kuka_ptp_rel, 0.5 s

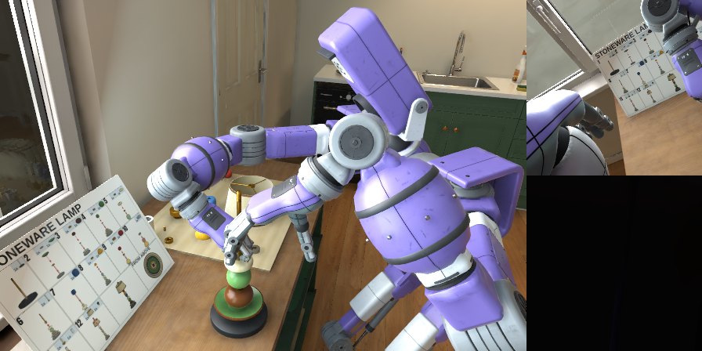R joints 121 10 -86 55 130 -102 -63, 481 5 200, -33 -21 -92, -52 85 0, 22, tips 15 28 125, 24 64 126, 6 65 125, -10 40 66. L joints 111 55 -36 109 83 -102 22, 493 230 362, 0 0 -100, -91 42 0, 96, tips 15 12 123, 21 -106 124, 4 -106 125, -13 -107 122. Torso joints 373. Base. Camera 675 669 722, -31 -84 -44, -94 34 3

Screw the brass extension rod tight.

R: PTP_REL {A1 2.19, A2 24.98, A3 -4.14, A4 36.98, A5 -8.91, A6 41.99, A7 50.46}
R: GRIP(4.9)
R: SET_thumb({thumb_x 1.3, thumb_y 10.6, thumb_z -2.8})
R: SET_index({index_x -1.1, index_y -2.6, index_z -1.8})
R: SET_middle({middle_x 0.0, middle_y -5.1, middle_z -0.8})
R: SET_ring({ring_x 0.0, ring_y 0.1, ring_z -4.9})
L: PTP_REL {A1 -0.13, A2 0.11, A3 0.08, A4 -0.03, A5 0.03, A6 0.08, A7 -0.13}
